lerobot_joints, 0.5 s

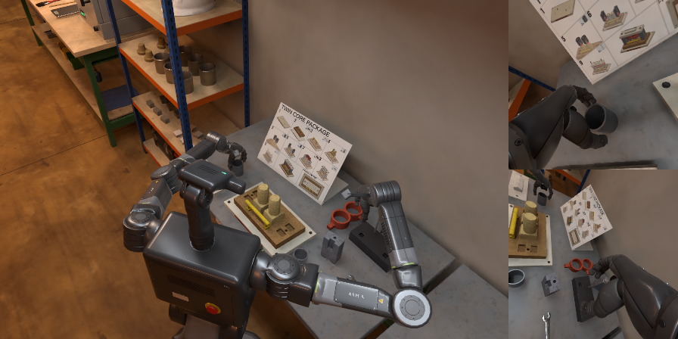R joints 87 90 -59 116 96 -79 10, 374 -390 1166, 0 0 -100, 95 31 -1, 56, tips 15 11 125, 24 82 126, 7 82 126, -10 41 66, -21 39 59. L joints 71 20 -63 40 66 -51 -5, 702 198 910, 0 0 -100, -94 35 0, 69, tips 15 -5 125, 24 -88 126, 6 -89 126, -10 -40 66, -21 -39 60. Torso joints 340. Base. Camera -564 -357 2185, 68 25 -69, 34 -94 0
{"right_j1.pos": 87.4, "right_j2.pos": 90.0, "right_j3.pos": -58.7, "right_j4.pos": 116.4, "right_j5.pos": 96.2, "right_j6.pos": -78.8, "right_j7.pos": 10.5, "right_grip.pos": 59, "right_thumb_x.pos": 15.0, "right_thumb_y.pos": 10.7, "right_thumb_z.pos": 124.6, "right_index_x.pos": 23.8, "right_index_y.pos": 81.9, "right_index_z.pos": 125.7, "right_middle_x.pos": 6.7, "right_middle_y.pos": 82.4, "right_middle_z.pos": 125.6, "right_ring_x.pos": -9.8, "right_ring_y.pos": 40.5, "right_ring_z.pos": 65.7, "right_little_x.pos": -21.0, "right_little_y.pos": 39.3, "right_little_z.pos": 59.4, "left_j1.pos": 71.0, "left_j2.pos": 19.7, "left_j3.pos": -62.7, "left_j4.pos": 40.1, "left_j5.pos": 65.9, "left_j6.pos": -51.1, "left_j7.pos": -5.4, "left_grip.pos": 71, "left_thumb_x.pos": 15.3, "left_thumb_y.pos": -5.1, "left_thumb_z.pos": 124.7, "left_index_x.pos": 23.7, "left_index_y.pos": -88.3, "left_index_z.pos": 125.6, "left_middle_x.pos": 5.9, "left_middle_y.pos": -89.2, "left_middle_z.pos": 125.8, "left_ring_x.pos": -9.8, "left_ring_y.pos": -39.9, "left_ring_z.pos": 66.3, "left_little_x.pos": -21.4, "left_little_y.pos": -38.9, "left_little_z.pos": 59.7, "t1.pos": 340.4, "forward.pos": 0.0, "left.pos": 0.0, "turn_left.pos": 0.0}

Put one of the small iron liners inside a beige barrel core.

{"right_j1.pos": 87.4, "right_j2.pos": 90.0, "right_j3.pos": -58.7, "right_j4.pos": 116.4, "right_j5.pos": 96.2, "right_j6.pos": -78.8, "right_j7.pos": 10.5, "right_grip.pos": 59, "right_thumb_x.pos": 15.1, "right_thumb_y.pos": 10.4, "right_thumb_z.pos": 124.5, "right_index_x.pos": 23.7, "right_index_y.pos": 82.0, "right_index_z.pos": 125.7, "right_middle_x.pos": 6.7, "right_middle_y.pos": 82.5, "right_middle_z.pos": 125.6, "right_ring_x.pos": -9.9, "right_ring_y.pos": 40.5, "right_ring_z.pos": 65.7, "right_little_x.pos": -21.5, "right_little_y.pos": 39.3, "right_little_z.pos": 59.1, "left_j1.pos": 71.0, "left_j2.pos": 19.7, "left_j3.pos": -62.7, "left_j4.pos": 40.2, "left_j5.pos": 65.8, "left_j6.pos": -51.1, "left_j7.pos": -5.3, "left_grip.pos": 58, "left_thumb_x.pos": 15.4, "left_thumb_y.pos": -11.0, "left_thumb_z.pos": 124.7, "left_index_x.pos": 23.7, "left_index_y.pos": -80.0, "left_index_z.pos": 125.6, "left_middle_x.pos": 5.8, "left_middle_y.pos": -80.1, "left_middle_z.pos": 125.8, "left_ring_x.pos": -9.7, "left_ring_y.pos": -40.1, "left_ring_z.pos": 66.8, "left_little_x.pos": -21.0, "left_little_y.pos": -38.9, "left_little_z.pos": 59.0, "t1.pos": 340.4, "forward.pos": 0.0, "left.pos": -0.1, "turn_left.pos": 0.0}
